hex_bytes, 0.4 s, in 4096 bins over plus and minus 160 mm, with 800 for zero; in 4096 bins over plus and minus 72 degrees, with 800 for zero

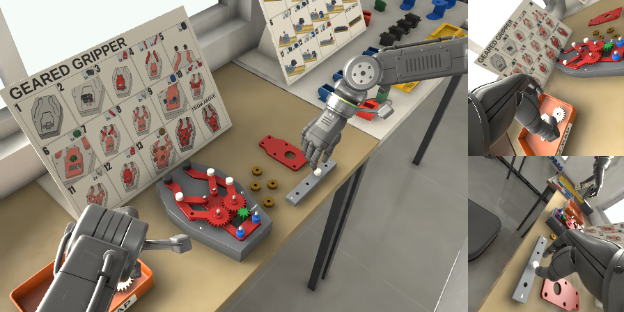R 190 648 607, 0 100 0, -74 0 -67, 12, tips 12 22 105, 12 56 106, 5 37 62, -8 34 56, -18 33 50. L -144 564 339, -1 100 0, 28 0 -96, 32, tips 13 -9 92, 13 -70 92, 5 -37 62, -8 -34 56, -18 -32 50. Base. Camera 701, 1 72 69, 100 -1 0

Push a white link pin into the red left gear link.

7FB80386E8087F77F2DAB8008008008008008008008008008008008008008008008008008008008008009AD800800800800800800800800800800800800800800800800800800
